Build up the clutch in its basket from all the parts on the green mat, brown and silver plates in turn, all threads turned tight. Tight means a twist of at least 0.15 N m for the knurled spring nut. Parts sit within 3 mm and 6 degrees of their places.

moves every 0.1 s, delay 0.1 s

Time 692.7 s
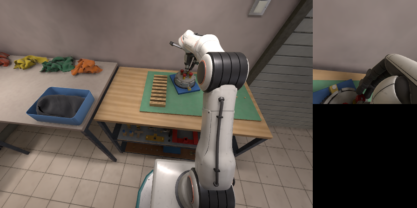C552 R558640447502600503568497573010t519548676i534577678m509582678r485561580l469560572e541551317 E505552

R501503498499502499500t503500500i499501500m500496498r500498504l501498503
Rt498499499i500502500m500497498r500498505l501498504
Rt498501499i500501500
Rt499501500i501502501r500499502l501499502
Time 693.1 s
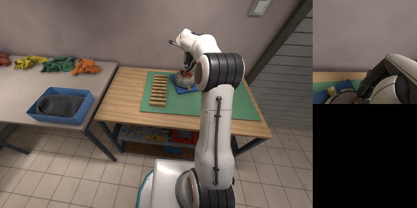C552 R559639447502600502571497571005t523552675i532574676m509581678r486559583l469558575e541551317 E505552

Rt499497501i501507501m500501499r500500503l501499502
Rt499494502i501512502m500505500r500500505l500500505
Rt499492502i501513502m500507501r500500505l500500505
Rt498491502i500510501m500506501
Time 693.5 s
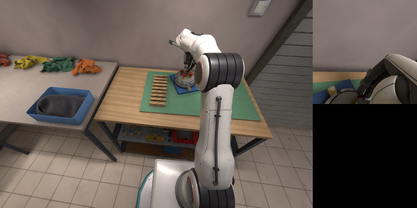C552 R558639447502600502571497571012t523551675i533583678m509585677r486559589l469557580e541551317 E505552

R501503499500500500500t498492502i500504500r500500503l501500502
Rt499497501i500501500l501500502
Rt500501500r500499502l501499502
R501498499m500499500
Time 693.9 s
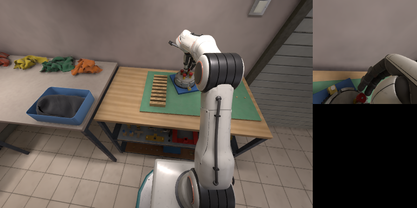C552 R559640446502600502571497571025t521543677i534589678m509589678r486558593l470556584e541551317 E505552

Rr500499501
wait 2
R500497499
R500494499
R499491497500499500500
R498490494500498500500
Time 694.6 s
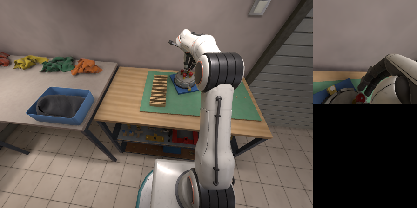C552 R558639446502600502570497571024t521544677i534589678m509588678r486557593l470556585e541551316 E505552

R496491490500496500500
R493493485500493500500
R490495479500490501500
R489497476500488501500
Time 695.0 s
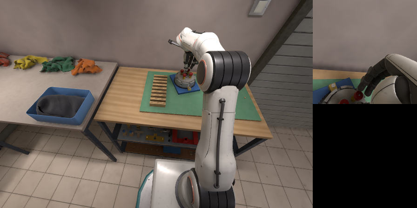C552 R556636441502600502564497577024t521544677i534589678m509588678r486557593l470556585e541545309 E505552

R490498477500489500500
R491499480500490500500
R493499485500493501500
R496499490499496501500
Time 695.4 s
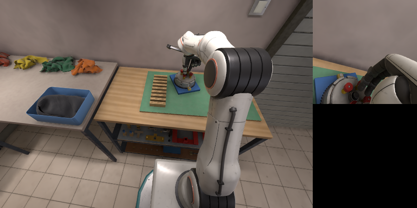C552 R551635432502600503551496586024t521544677i534589678m509588678r486557593l470556585e541539300 E505552

R498499495499498501500
hold
hold
hold
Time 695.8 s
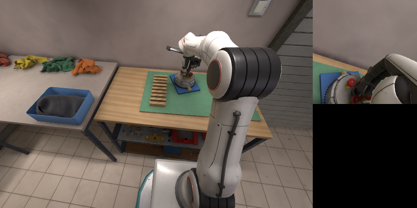C552 R550635431501600502548497587024t521544677i534589678m509588678r486557593l470556585e541539299 E505552

R501502499
R501506499
R500509499
R500511499
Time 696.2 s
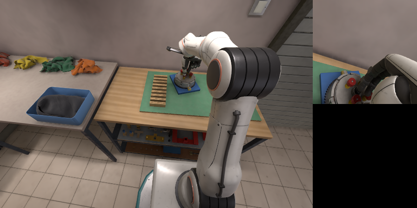C552 R550637431501600502549498587024t521544677i534589678m509588678r486557593l470556585e541539300 E505552

R500509500
R501506500
R501502499
hold
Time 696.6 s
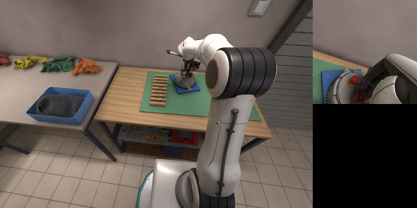C552 R550641431501600502549498587024t521543677i534589678m509588678r486557593l470556585e541540301 E505552

Rt501501499
Rt501502499
Ri500497500m500497500
Rt500500501i500495500m500495500
Rt500499500i500495500m500495500
Ri500495500m500495500
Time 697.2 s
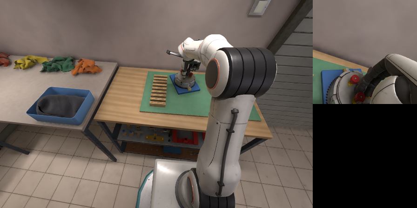C552 R551641431501600502549497587021t521543677i534585678m509585678r486557593l470556585e541540301 E505552

Ri500499500m500495500
Rt500501500m500495500
Rm500495500
Rm500494499
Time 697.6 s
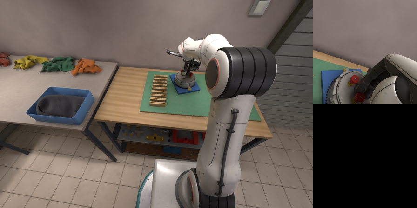C552 R551641431501600502549497587018t521543677i534585679m509579678r486557593l470556585e541540301 E505552

Rt501507498i499495498m500497498r500500499l500500499
Rt501514497i499492498m500495497r500500496l500500496
Rt502519495i498490497m499493496r500500496l501501496
Rt501514497i499492498m499494497r500500496l501501496
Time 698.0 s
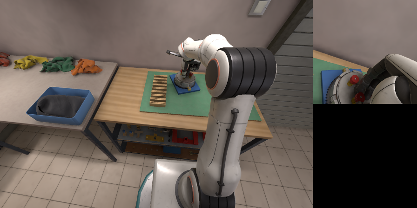C552 R551641431501600502549498587014t521545676i534583678m509577678r486557591l470556582e541540301 E505552

Rr500500496l501501496
Rr500501496
Ri498492497r500501496l500501497
Rr500501496l500501497
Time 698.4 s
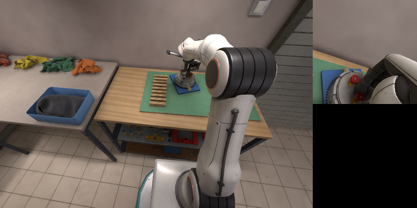C552 R551641431501600502549497587013t521545677i534583678m508577677r486558586l470557577e541540301 E505552

hold
Rt502513496r499501496l500501497
R500499499500503500500
R500499499500507500500
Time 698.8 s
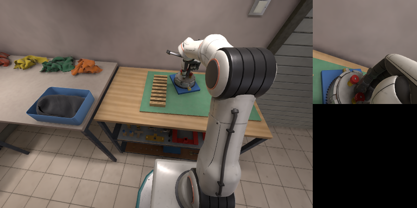C552 R551641431501600502549498587013t521545676i534583678m508576677r486559581l469558574e541540301 E505552

R500499500500512500500m500496498r500502499l500501499
R500499500501516499500t502515496i498491497m500495497
R500499499500517499500t503517495i498490497m500494497r500502499
R500498499500517500500t505519494m500492496
